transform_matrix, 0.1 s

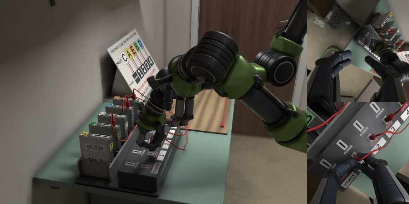R 567 46 108, 6 -29 -96, -68 -71 17, 0, tips 0 -9 143, 12 6 148, -12 -5 143. L 467 223 323, 27 -27 -92, 52 -77 38, 32, tips 0 25 146, 12 -24 146, -12 -24 146. Base. Camera 317 923 690, 24 -87 -43, -96 -26 -2
right matrix: 0.732 -0.679 0.060 0.567 -0.639 -0.714 -0.287 0.046 0.238 0.171 -0.956 0.108; gripper: 0.000; thumb: 0.000 -0.009 0.143; index: 0.012 0.006 0.148; middle: -0.012 -0.005 0.143
left matrix: 0.808 0.523 0.272 0.467 0.585 -0.765 -0.268 0.223 0.068 0.376 -0.924 0.323; gripper: 0.032; thumb: 0.000 0.025 0.146; index: 0.012 -0.024 0.146; middle: -0.012 -0.024 0.146
base: 0.000 0.000 0.000

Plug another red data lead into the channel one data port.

right matrix: 0.745 -0.666 0.045 0.567 -0.629 -0.723 -0.285 0.046 0.223 0.184 -0.957 0.102; thumb: 0.000 0.007 0.136; index: 0.012 -0.015 0.138; middle: -0.012 -0.011 0.139
left matrix: 0.807 0.524 0.272 0.467 0.586 -0.765 -0.267 0.223 0.068 0.375 -0.924 0.323
